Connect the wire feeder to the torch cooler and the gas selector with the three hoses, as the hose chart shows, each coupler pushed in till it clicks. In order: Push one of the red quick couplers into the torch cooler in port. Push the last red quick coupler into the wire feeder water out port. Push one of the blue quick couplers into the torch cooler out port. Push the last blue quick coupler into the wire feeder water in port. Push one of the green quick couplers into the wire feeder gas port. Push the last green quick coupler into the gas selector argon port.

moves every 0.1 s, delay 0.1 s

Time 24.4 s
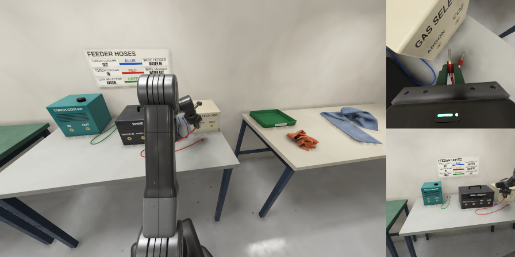C533 R504620441528590533577500436015e473527339

R472459480499493500500
R468463481500494501500
R464467481500493500500
R461470481500493500500
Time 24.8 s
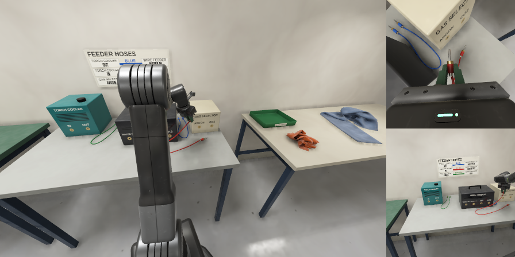C533 R492602433524590536583500444015e470519325

R457475481500493501500
R455479482499493501500
R453483483499493500500
R451486484500493500500
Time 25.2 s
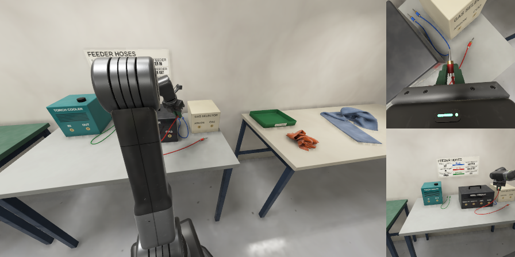C533 R474591425520590538588500453015e466515314

R450489484500493501500
R451492484500493501500
R450494485499493500500
R450495485499493500500
